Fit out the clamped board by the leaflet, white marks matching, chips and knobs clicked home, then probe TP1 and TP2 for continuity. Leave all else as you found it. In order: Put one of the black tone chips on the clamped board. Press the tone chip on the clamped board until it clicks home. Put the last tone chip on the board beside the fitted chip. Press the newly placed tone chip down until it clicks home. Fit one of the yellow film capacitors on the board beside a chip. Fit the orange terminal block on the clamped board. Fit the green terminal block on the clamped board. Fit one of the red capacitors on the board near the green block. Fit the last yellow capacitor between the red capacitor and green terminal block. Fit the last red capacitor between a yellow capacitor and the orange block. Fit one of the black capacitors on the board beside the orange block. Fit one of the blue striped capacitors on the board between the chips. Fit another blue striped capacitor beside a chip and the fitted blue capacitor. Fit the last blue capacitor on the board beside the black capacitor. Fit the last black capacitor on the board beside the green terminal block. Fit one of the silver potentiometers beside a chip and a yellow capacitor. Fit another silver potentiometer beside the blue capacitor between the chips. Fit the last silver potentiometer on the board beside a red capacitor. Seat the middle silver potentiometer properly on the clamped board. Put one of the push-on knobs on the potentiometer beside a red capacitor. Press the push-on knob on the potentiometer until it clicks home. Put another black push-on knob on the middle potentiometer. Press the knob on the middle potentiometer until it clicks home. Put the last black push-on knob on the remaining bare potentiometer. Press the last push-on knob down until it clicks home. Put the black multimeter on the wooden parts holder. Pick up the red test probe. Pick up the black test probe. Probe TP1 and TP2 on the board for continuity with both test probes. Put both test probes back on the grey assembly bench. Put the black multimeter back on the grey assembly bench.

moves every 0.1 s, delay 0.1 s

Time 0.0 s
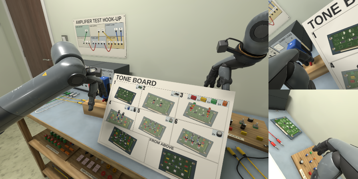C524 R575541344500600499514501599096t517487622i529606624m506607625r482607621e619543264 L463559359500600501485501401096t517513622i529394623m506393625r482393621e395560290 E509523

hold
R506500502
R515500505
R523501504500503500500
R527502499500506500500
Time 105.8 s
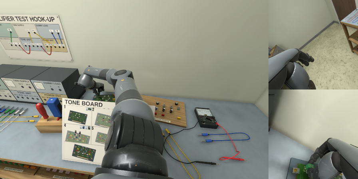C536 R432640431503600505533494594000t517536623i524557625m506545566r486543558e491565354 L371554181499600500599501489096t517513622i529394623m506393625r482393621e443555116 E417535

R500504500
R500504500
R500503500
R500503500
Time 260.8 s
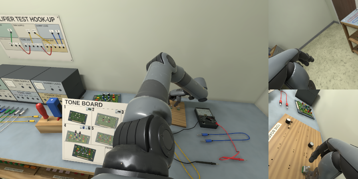C536 R567639402494600502419494559012t517527624i525566625m506544575r487540566e528547351 L371554181499600500599501489096t517513622i529394623m506393625r482393621e443554116 E417535

R500513500
R500509500
R500504500
hold
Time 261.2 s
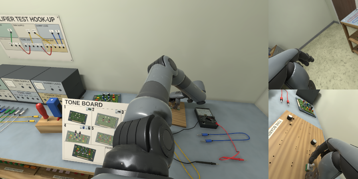C536 R567643402494600502419494559013t517526624i525567625m506544575r487540566e529550351 L371554181499600500599501489096t517513622i529394623m506393625r482393621e443554116 E417535

Rt500500499
hold
Rt500505500i499496500
R500502500t500505500i499494500
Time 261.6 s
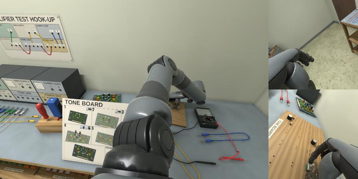C536 R567643402494600502419494559013t517526623i525567625m506544575r487540566e529550351 L371554181499600500599501489096t517513622i529394623m506393625r482393621e443554116 E417535

R500503501
R500503501501500501500t500506500i499494500
Rt500506500
Rt500506500i500499500
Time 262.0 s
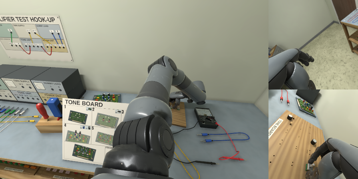C536 R567643402494600502419494559007t517529624i525560626m506544575r487540566e530550351 L371554181499600500599501489096t517513622i529394623m506393625r482393621e443554116 E417535

Rt500508499i500500499
Rt500506498i499494498
R499500501t501509497i499488496m500500498r500500499
R499494501t502513496i499483495m500500497r500500497
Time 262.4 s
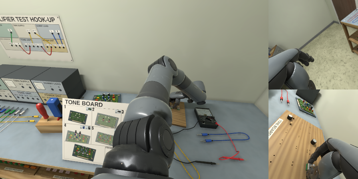C536 R567643402494600502419494559004t516531624i525560625m506544575r487540566e529550351 L371554181499600500599501489096t517513622i529394623m506393625r482393621e443554116 E417535

R499483501t502514496
R498474502t503515496i499485495m500500497r500500497
R487474512500497500500m500500497r500500497
R475478522499493500500i499486494m500500497
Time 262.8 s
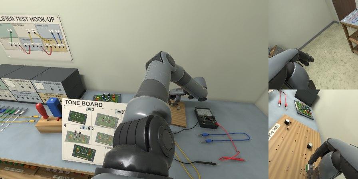C536 R566635403494600503419494558003t515532624i524558625m506544571r487540563e527546351 L371554181499600500599501489096t517513622i529394623m506393625r482393621e443554116 E417535

R461486525499491500500m500500497r500500497
R452492521500490500500
R447495516500490501500m500500497r500501497
R446495512500491501500
